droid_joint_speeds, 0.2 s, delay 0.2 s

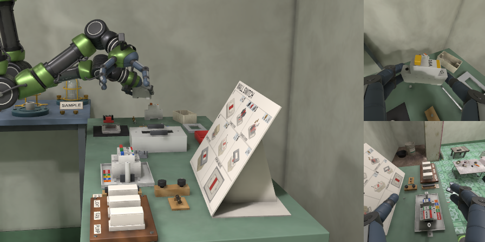R joints -7 3 123 134 78 -26, 503 -365 269, 0 -83 -56, -100 0 0, 104, tips 0 -61 145, 12 60 146, -12 60 146. L joints -19 0 103 139 48 -24, 605 223 147, 46 73 -51, 85 -53 0, 73, tips 0 45 145, 12 -45 146, -12 -45 146. Torso joints 705. Base. Camera 423 -1741 468, 17 96 -22, 98 -17 2

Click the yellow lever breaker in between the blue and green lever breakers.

[0.00, -0.01, 0.01, 0.00, 0.00, 0.00, 0.17, 0.000, 0.000, 0.000, 0.000, 0.000, 0.000, 0.000, 0.000, 0.000, -0.01, 0.00, 0.00, -0.01, 0.01, 0.02, 0.54, 0.000, 0.000, 0.000, 0.000, 0.000, 0.000, 0.000, 0.000, 0.000, 0.000, 0.000, 0.000, 0.00]
